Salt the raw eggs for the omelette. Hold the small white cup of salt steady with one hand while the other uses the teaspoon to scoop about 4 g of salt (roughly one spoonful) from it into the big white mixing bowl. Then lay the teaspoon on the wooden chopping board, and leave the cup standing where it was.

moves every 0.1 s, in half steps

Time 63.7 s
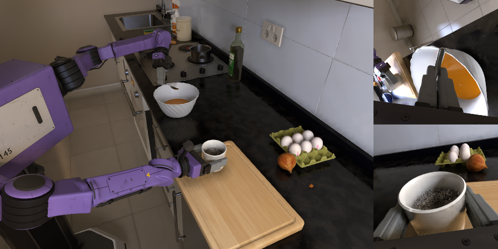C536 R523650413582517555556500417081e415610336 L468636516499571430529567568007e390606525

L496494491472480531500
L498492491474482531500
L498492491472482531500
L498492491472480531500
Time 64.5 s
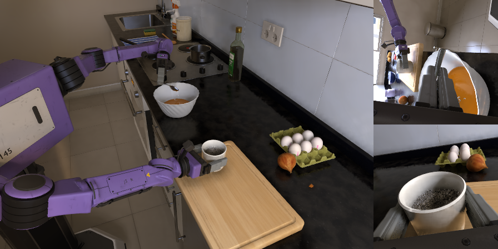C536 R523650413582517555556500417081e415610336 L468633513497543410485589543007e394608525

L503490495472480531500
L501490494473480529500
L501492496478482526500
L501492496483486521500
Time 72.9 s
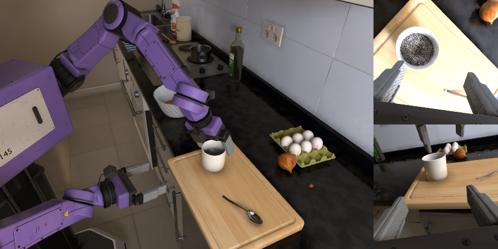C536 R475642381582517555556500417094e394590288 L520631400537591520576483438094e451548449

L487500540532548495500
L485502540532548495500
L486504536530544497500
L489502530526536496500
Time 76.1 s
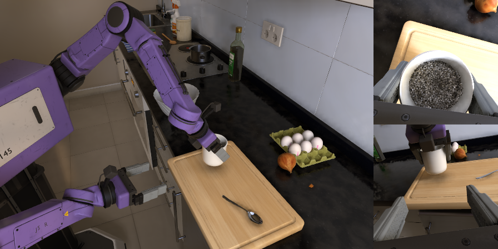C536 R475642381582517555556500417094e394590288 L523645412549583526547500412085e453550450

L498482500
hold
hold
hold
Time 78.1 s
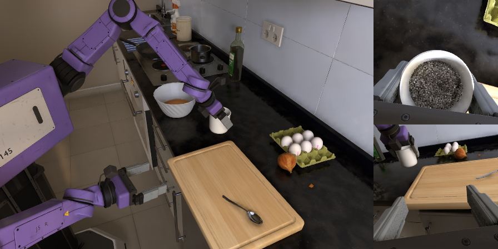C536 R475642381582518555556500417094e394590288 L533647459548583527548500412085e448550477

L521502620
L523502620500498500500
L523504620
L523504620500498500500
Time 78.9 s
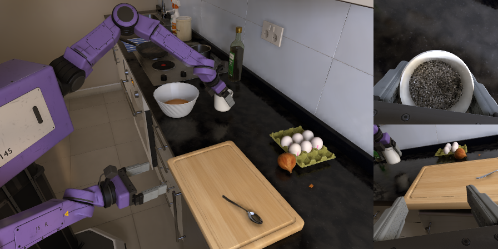C536 R475642381582518555556500417094e394590288 L541649502548583528550500413085e443561497

L523502620
L524502618500498500500
L524504617
L522508610
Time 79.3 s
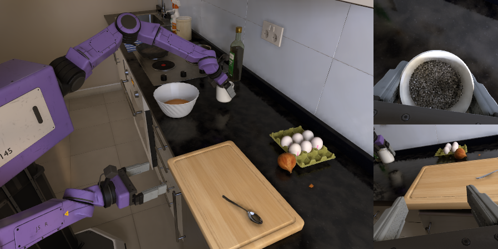C536 R475642381582518555556500417094e394590288 L546651525547584528551500414085e442573504

L520514599
L512528571
L507538543
L503538515
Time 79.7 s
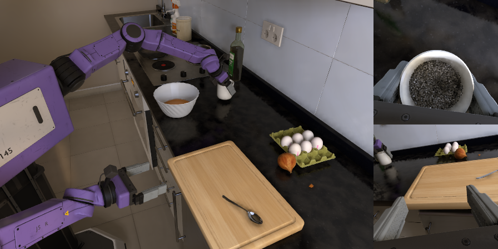C536 R475642381582518555556500417094e394590288 L548656536547584528551500414085e444579505

L501530502
L499516496
hold
hold
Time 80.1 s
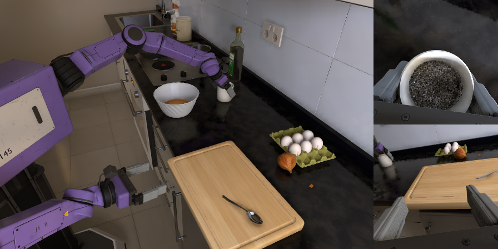C536 R475642381582517555556500417094e394590288 L548659535548583528551500414085e445581504

hold
hold
L500504498500500500510
hold
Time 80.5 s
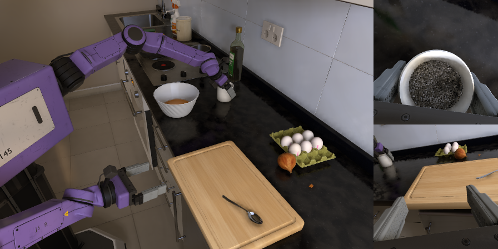C536 R475642381582517555556500417094e394590288 L547660535548583528551500414094e445581504

hold
hold
L497490497
L489476493
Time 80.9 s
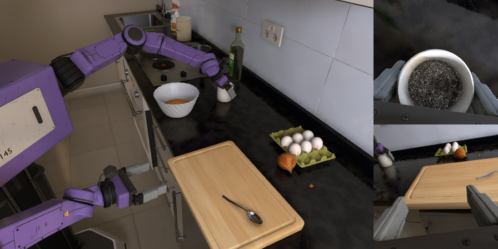C536 R475642381582517555556500417094e394590288 L547659535548583528551500414094e445581504

L480456487e474462513
L471436483
L464416477
L459398474e451418507
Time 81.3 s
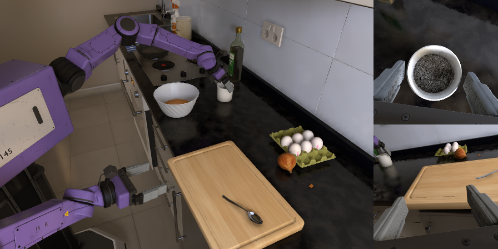C536 R475642381582517555556500417094e394591288 L543648532548583528551500414094e439574507

L455388473e454398485
L453384475e461378456
L452394477e468380435
L460410478e477396429
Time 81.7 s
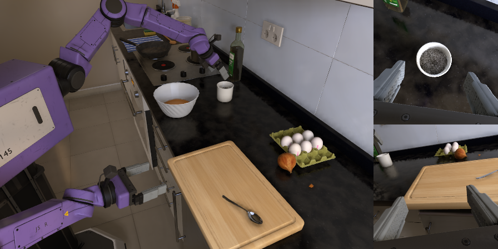C536 R475642381582517555556500417094e394591288 L535628527548583528551500414094e432554502

L473438485e487430442
L487466493e496464466
Le499488485
hold
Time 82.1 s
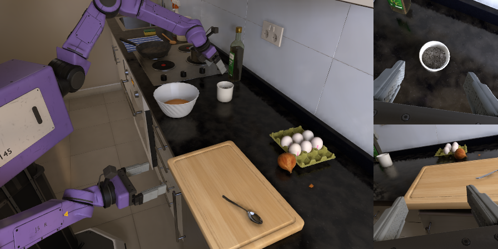C536 R475642381582517555556500417094e394590288 L532622526548583528551500414094e430545494

hold
hold
hold
hold
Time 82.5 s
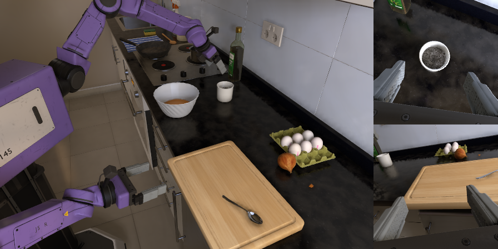C536 R475642381582517555556500417094e394590288 L532622526548583528551500414094e430545494

L501500496
hold
L501500496
hold
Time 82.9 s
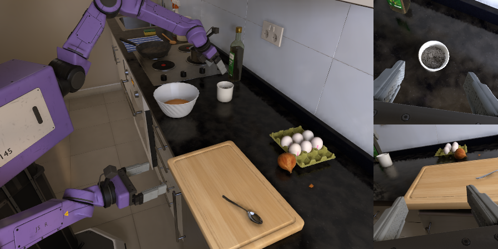C536 R475642381582517555556500417094e394590288 L532623526548583528551500414094e430545494

hold
hold
hold
hold
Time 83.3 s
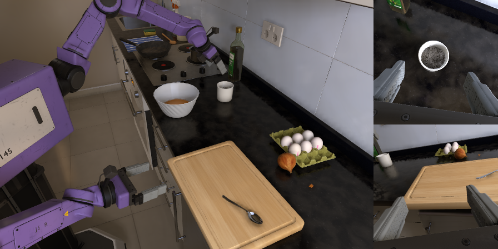C536 R475642381582517555556500417094e394590288 L532623526548583528551500414094e430545494

hold
hold
hold
hold
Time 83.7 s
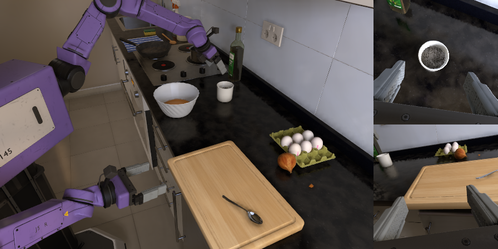C536 R475642381582517555556500417094e394590288 L532622526548583528551500414094e430545494

hold
hold
hold
hold
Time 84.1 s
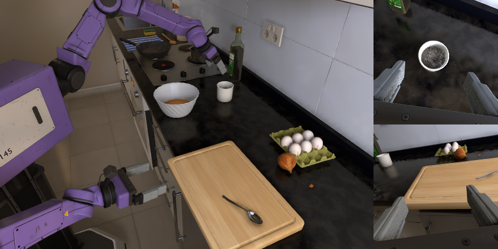C536 R475642381582517555556500417094e394590288 L532622526548583528551500414094e430545494

hold
hold
hold
hold
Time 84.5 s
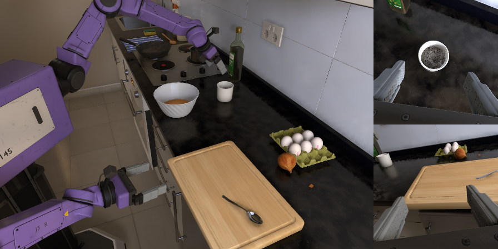C536 R475642381582517555556500417094e394590288 L532622526548583528551500414094e430545494

done
